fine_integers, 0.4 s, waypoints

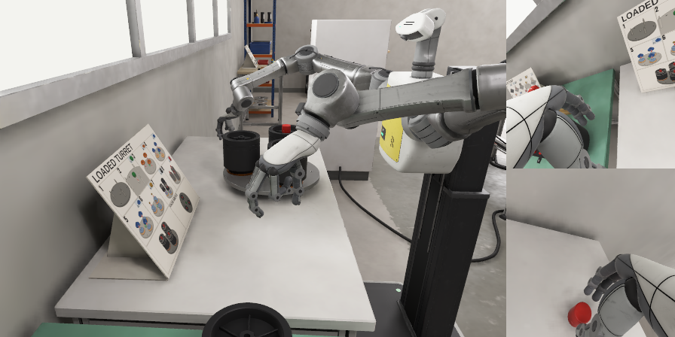R 738 -464 47, 0 0 -100, 75 -66 0, 43, tips 14 20 134, 26 80 136, 7 79 136, -11 44 71. L 502 549 235, 0 0 -100, -84 -54 0, 71, tips 12 -8 134, 26 -94 135, 7 -94 136, -11 -44 71. Base. Camera 511 1188 568, 5 -92 -38, -100 -6 0
73757,-46416,4698,-28592,-12918,29,4307,1355,2014,13434,2552,7966,13553,652,7915,13572,-1094,4369,7115,50211,54906,23501,-27573,15021,20,7061,1154,-753,13391,2598,-9434,13514,695,-9435,13562,-1065,-4387,7079,0,0,0

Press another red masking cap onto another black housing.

73711,-46444,2541,-28609,-12920,4,1217,1609,3348,13437,2557,6656,13563,651,6949,13577,-1093,4394,7083,50177,54927,23507,-27571,15018,10,7090,1136,-760,13385,2597,-9451,13514,691,-9436,13549,-1067,-4397,7023,1,-17,0
